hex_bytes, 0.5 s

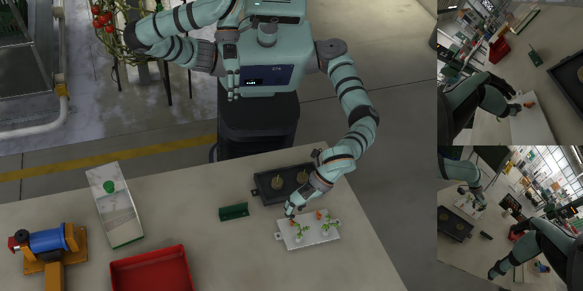R 40 766 863, 0 100 0, 5 0 -100, 81, tips 13 -10 103, 18 89 104, 3 90 105. L 219 1029 637, 0 100 1, 85 -1 52, 19, tips 12 -24 104, 18 -56 106, 4 -56 105. Camera 1110, 0 76 65, 100 0 0

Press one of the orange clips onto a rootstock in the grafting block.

8007FF8008008008000008008008008008008008008008007F47CDA5B804800846BE2800800800800800800800800800
